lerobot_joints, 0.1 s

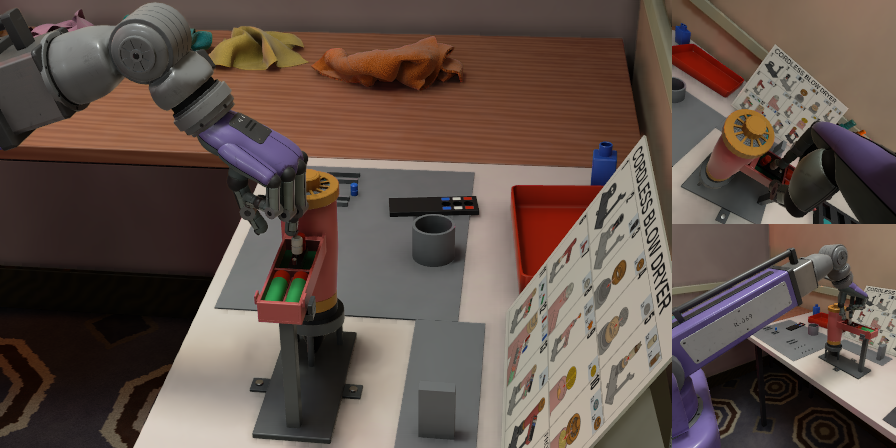R joints -7 110 48 -2 -73 3, 653 84 215, 0 0 -100, 100 8 0, 5, tips 15 31 122, 16 65 123, 7 36 86, -8 32 79, -18 33 70. Torso joints 498. Base. Camera 1076 -865 795, -31 82 -49, 94 33 -4
{"j1.pos": -7.0, "j2.pos": 110.1, "j3.pos": 47.6, "j4.pos": -1.7, "j5.pos": -72.9, "j6.pos": 2.5, "grip.pos": 5, "thumb_x.pos": 15.2, "thumb_y.pos": 30.8, "thumb_z.pos": 121.8, "index_x.pos": 15.6, "index_y.pos": 64.7, "index_z.pos": 122.6, "middle_x.pos": 6.6, "middle_y.pos": 35.9, "middle_z.pos": 86.2, "ring_x.pos": -8.5, "ring_y.pos": 31.5, "ring_z.pos": 78.5, "little_x.pos": -18.4, "little_y.pos": 32.5, "little_z.pos": 70.4, "t1.pos": 497.8, "forward.pos": 0.0, "left.pos": 0.0, "turn_left.pos": 0.0}

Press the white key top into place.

{"j1.pos": -7.0, "j2.pos": 109.4, "j3.pos": 45.9, "j4.pos": -1.7, "j5.pos": -72.3, "j6.pos": 2.5, "grip.pos": 5, "thumb_x.pos": 15.4, "thumb_y.pos": 31.0, "thumb_z.pos": 121.8, "index_x.pos": 15.3, "index_y.pos": 65.1, "index_z.pos": 122.9, "middle_x.pos": 6.6, "middle_y.pos": 36.0, "middle_z.pos": 86.4, "ring_x.pos": -8.4, "ring_y.pos": 31.4, "ring_z.pos": 78.2, "little_x.pos": -17.9, "little_y.pos": 32.9, "little_z.pos": 70.2, "t1.pos": 497.8, "forward.pos": 0.0, "left.pos": 0.1, "turn_left.pos": 0.0}
